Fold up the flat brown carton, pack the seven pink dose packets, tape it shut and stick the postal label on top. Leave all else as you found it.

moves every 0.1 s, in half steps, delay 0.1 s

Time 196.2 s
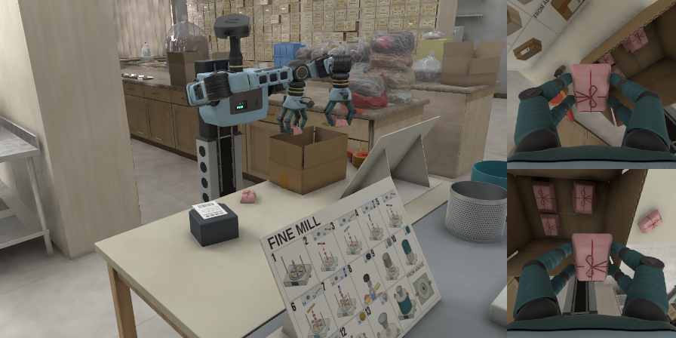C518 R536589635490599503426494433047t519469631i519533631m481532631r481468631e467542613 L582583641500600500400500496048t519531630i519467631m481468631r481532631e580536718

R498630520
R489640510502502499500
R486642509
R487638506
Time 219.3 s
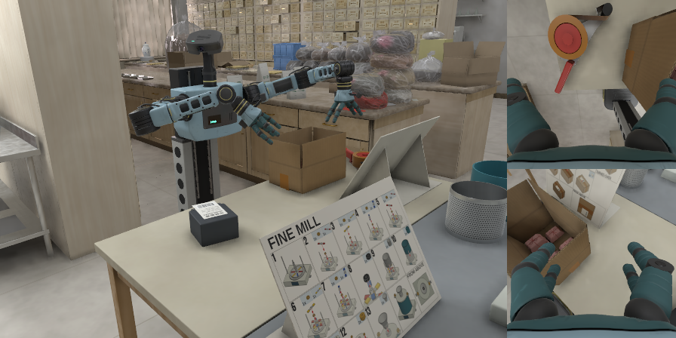C518 R516586604576564492489500401099t519442631i519558631m481558631r481442631e401570604 L597593686504600496423500436112t519592615i519406613m481406613r481594613e562554756

R532550538 L461552477501500502500
R539536542 L454538469
R546530544 L449530460
R549532547 L446530457
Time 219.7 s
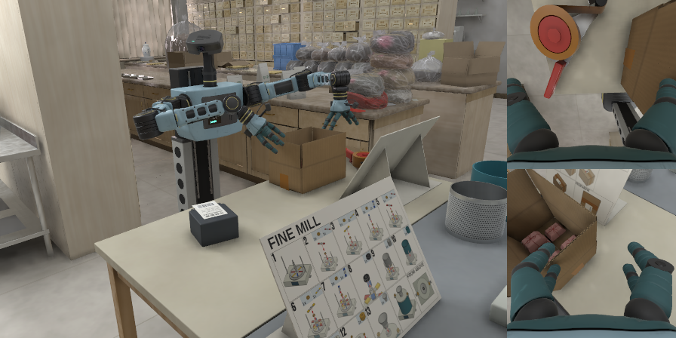C518 R521595610576564492489500401099t519442631i519558631m481558631r481442631e405573604 L592603683503600496423500436112t519592615i519406613m481406613r481594613e562557756

R549538545 L446538459r500501499
R545548542 L451548461
R537558534r500496499 L460558469r500501499
R528566527 L468562475499500498500
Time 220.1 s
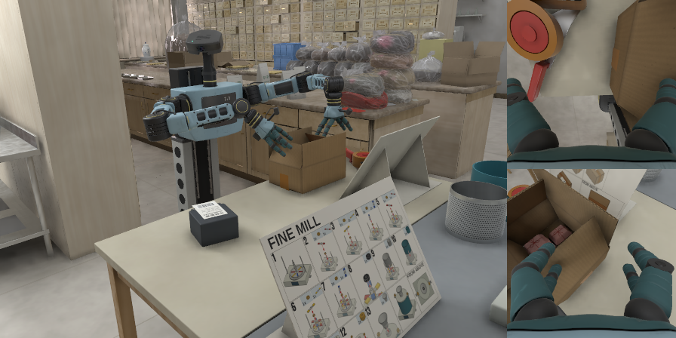C518 R529600616576564492490500401099t519442631i519558631m481558631r481444631e413575604 L584608676503600496423500436112t519592615i519406613m481406613r481595613e563558753

R516568518 L479560480e503514482
R507568508r500496499 L485550480499500496500t499503498e501508483
R501556504 L483520468496500493500r500499501
R497540499 L477486449493500492500t499502498
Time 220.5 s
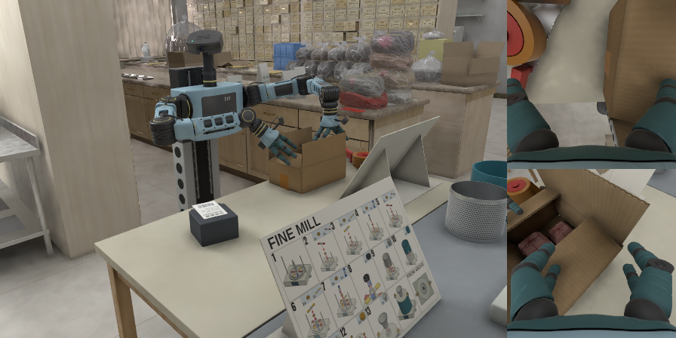C518 R533610620576564492489501401099t519442631i519558631m481558631r481442631e417579605 L580617672503600495424499436112t519593614i519406613m481406613r481596612e563560750

R495524497r500497500 L467454427490500489500r500498501
L459438408487500485500
R496506499 L448436395484500484500t500499501r500499501
L441446387482500483500
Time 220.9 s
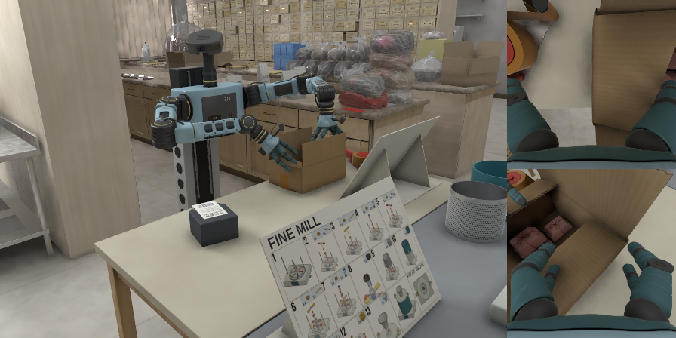C518 R533615620576564492489501401099t519442631i519558631m481558631r481441631e417582605 L576613662507599490423499436112t518594613i519406613m481406613r481592615e562558744

L436460384482500485500
Rr500499500 L438476388483500487500r500502499
Rr500500499 L443500399485500488500
Rr500500499 L450524411488500489500e470502428
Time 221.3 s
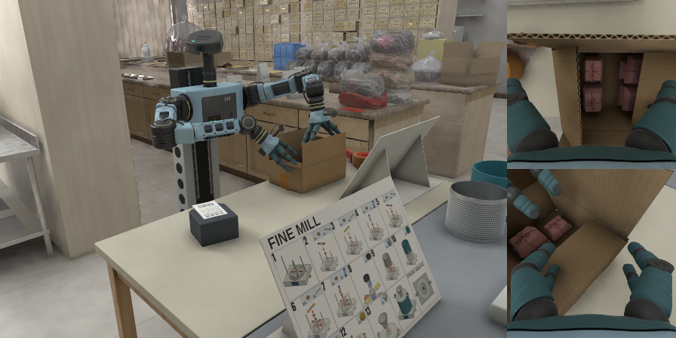C518 R533616620576564492489501401099t519442631i519558631m481558631r481440631e417582605 L566606644516597482423500436112t518594613i519406613m481406613r481594613e558555731

Rr500501500 L460544429491500492500
L468556447492500494500
L479560467
L487560481
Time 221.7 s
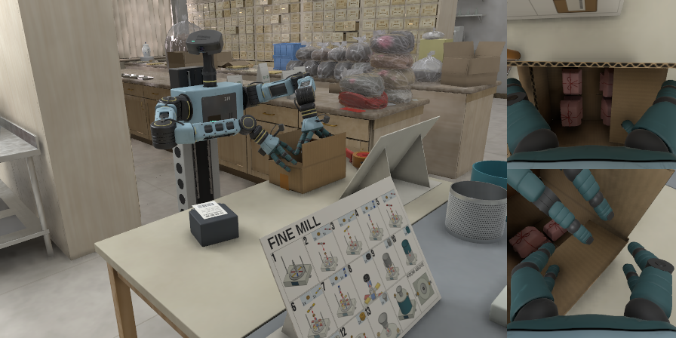C518 R533616620576564492489501401099t519442631i519558631m481558631r481441631e417582605 L559611631520595477424501435112t518594613i519406613m481405612r481595613e554556720

R497502499 L494554489
L496546495m500502502
L499532498
Rr500501500
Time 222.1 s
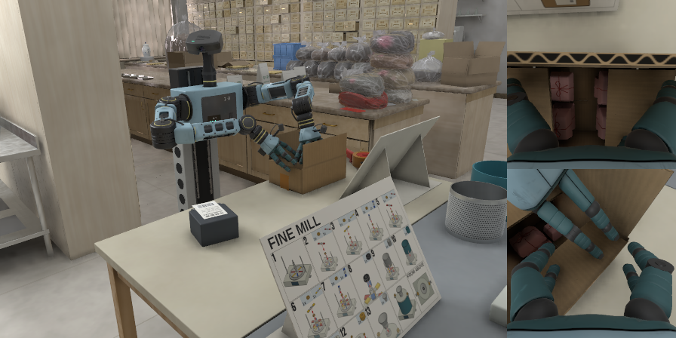C518 R533616620576564492489501401099t519442631i519558631m481558631r481442631e417582605 L558620628522595476424501435112t518594613i519406613m481404611r481595613e553559717

Lm500503503
Lr500498501
Lm500504503
Lm500504504
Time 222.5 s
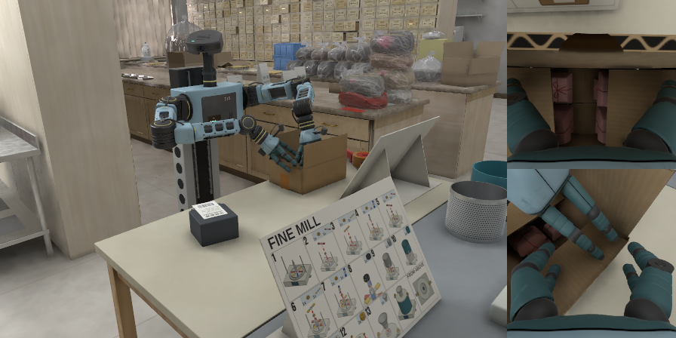C518 R533616620576564492489500401099t519442631i519558631m481558631r481442631e417582605 L558621628521595475424500435112t518594613i519406613m481404611r481596611e553560717

Lr500498501
Lm500503503
R497486499
R497450492 Lm500505505
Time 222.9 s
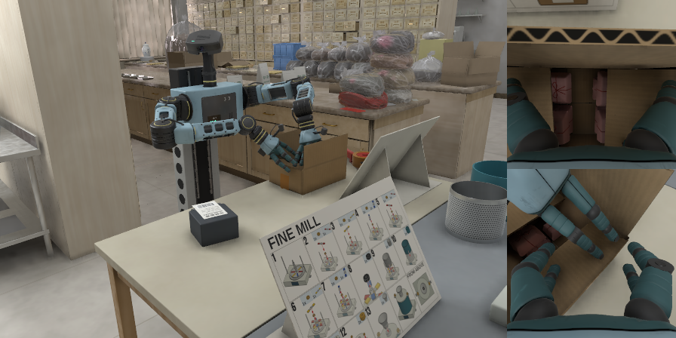C518 R533616619576564492489500401099t519442631i519558631m481558631r481442631e417582605 L558621627520595475424499435112t518594613i519406613m481404611r481593614e553560717

R492412488e494458496
R485384492e487444494 L500508506m500506505
R472374505500498500500 Lr500501499
R456380527 Lm500506505
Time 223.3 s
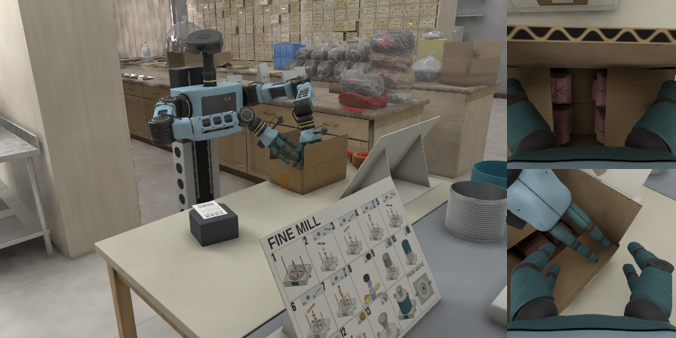C518 R532605618576564492489500401099t519442631i519558631m481558631r481442631e416577604 L558621627520595474424499435112t518594613i519406613m481404611r481593614e553560717

R444396548 Lr500501499
R431430565 Lm500504503
R433466571
R444506559
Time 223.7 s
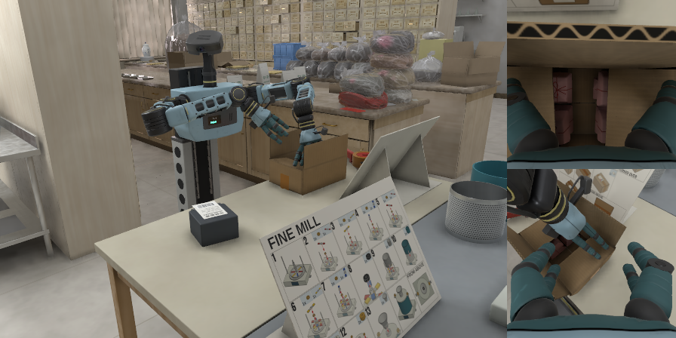C518 R524588623576564492490500401099t519442631i519558631m481558631r481442631e411569604 L558621628520595475424499435112t518594613i519406613m481407614r481595612e553560717

R464530539
R489542512 Lm500502502
R511540488 Lm500501501r500499501
R526532470 Lr500498501
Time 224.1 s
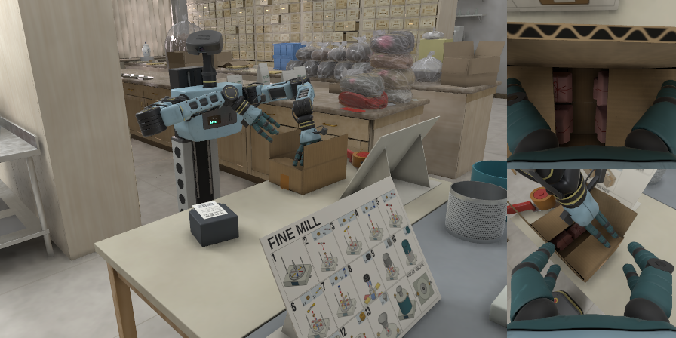C518 R517590631576564492490500401099t519442631i519558631m481558631r481442631e407570604 L558621628520595475424499435112t518594613i519406613m481408615r481595612e553560717

R536526461 Lm500501501
R539524458
R537524458e519506500 Lm500501501
R534526462 Lm500501501
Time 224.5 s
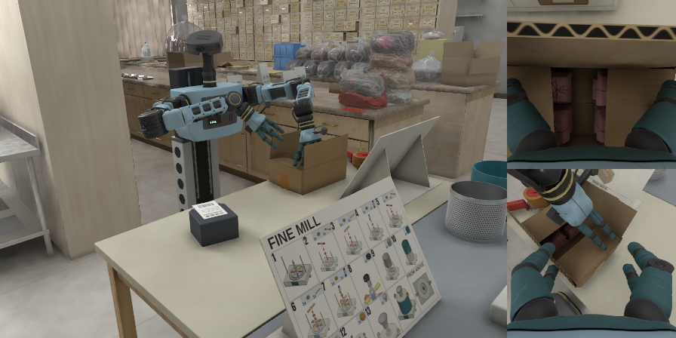C518 R521595625576564493491501400099t519442631i519558631m481558631r481439630e409573604 L557621627520595474424498435112t518594613i519406613m481406613r481593614e553560717

R528524470r500506502
Rr500509503 Lr500501499
Rr500510504 Lr500501498
Rr500512504 Lr500502498
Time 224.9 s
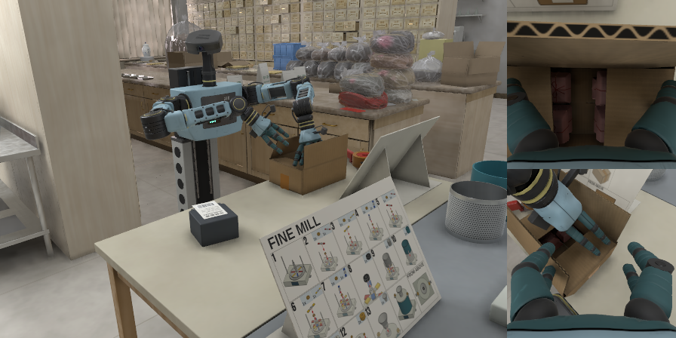C518 R525598620576564494491501400099t519442631i519558631m481558631r481436629e411573604 L557621627520595474424498435112t518594613i519406613m481405613r481593614e553560717

Rr500512504
Rr500512503
Rr500512503
Rr500512503
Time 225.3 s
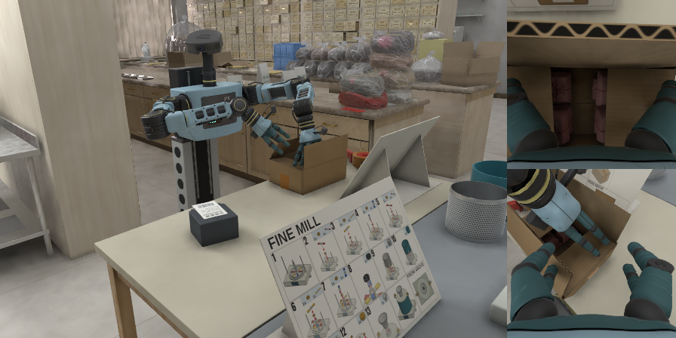C518 R526598620576564494491501400099t519442631i519558631m481558631r481439630e411573604 L558621627520595474424498435112t518594613i519406613m481406613r481594613e553560717

Rr500512503
R506512494r500513503 L502500506t501487509i500513509m500514509r500487509
R515526487496502499500 L506488506
R519544481 L509466510503502495500t500488508i500512507r500486509
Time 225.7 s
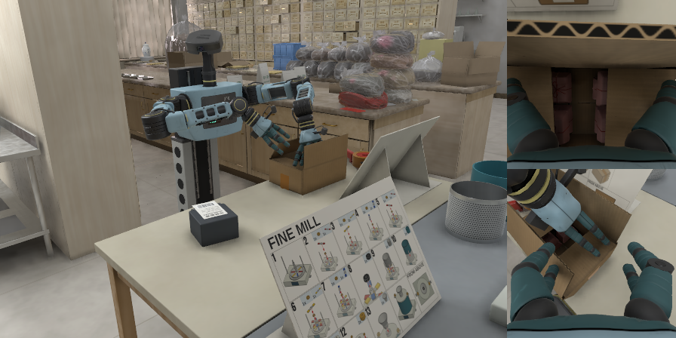C518 R526599620576564494491501400099t519442631i519558631m481558631r481440631e411574604 L558621628520595475424499435112t518592615i519407614m481407614r481594613e553560717

R523556480r500512503 L513442513t500490506i500510506m500513508r500487508
R519562481496502501500 L513416515t500490506i500510506m500512508r500487508
R513560487r500509502 L512394517t500489507i500510507m500512508r500488508
R506550492r500507501 L515382514t500494504i500512508m500512508r500488508
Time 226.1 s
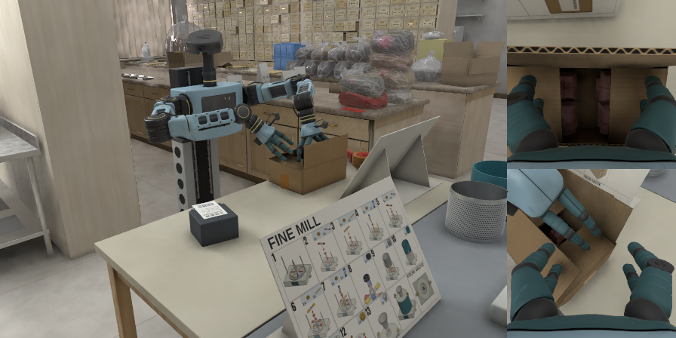C518 R529606617576564493490501400099t519442631i519558631m481558631r481445632e413577604 L559613629522594475424501435112t519577625i519422624m481422624r481580623e553557719

R503536495r500507501 L522380503t500495503i500506503m500506503r500489506
R501526497r500506501 L535394484t500495502i500506503m500506503r500494503
Rr500505501 L552418460i500506502m500505502r500496501
R499512498r500505501 L562454444499500498500t500493502i500511504m500510503r500493502
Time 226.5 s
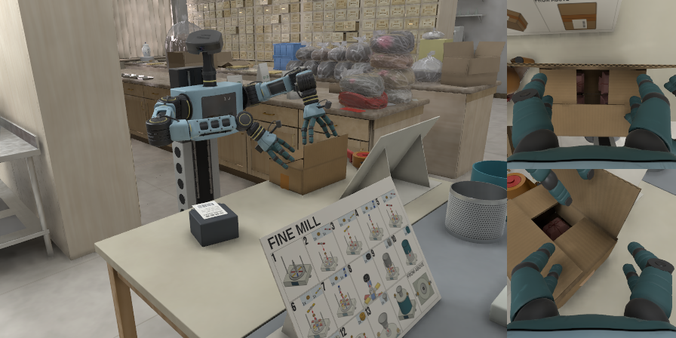C518 R530611616576564493490501401099t519442631i519558631m481558631r481445632e413579605 L563594630522594475423501436112t519569630i519431630m481432630r481568630e551550719

Rr500505501 L565492436t500499501i500503501m500502501r500498501
L554522446i500499500m500499500r500500501
L534542470497500497500r500502500
L509544495i500497499
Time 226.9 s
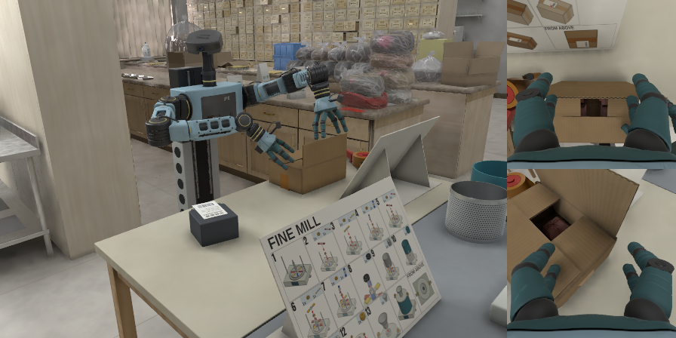C518 R530612616576564493490501401099t519442631i519558631m481558631r481442631e413579605 L572590620522595476423501436112t519565631i519437632m481436632r481565631e543552707

L488538521
L472532537
L463530548
L458534552
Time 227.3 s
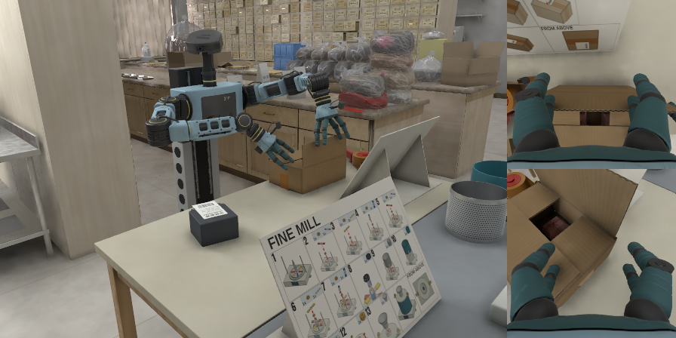C518 R530612616576564493490501400099t519442631i519558631m481558631r481441631e413579604 L572596621523594474423501436112t519566631i519434631m481434631r481566631e546554710

L458544552
Rr500508502 L461552547e528502546
L467560540
L475566532
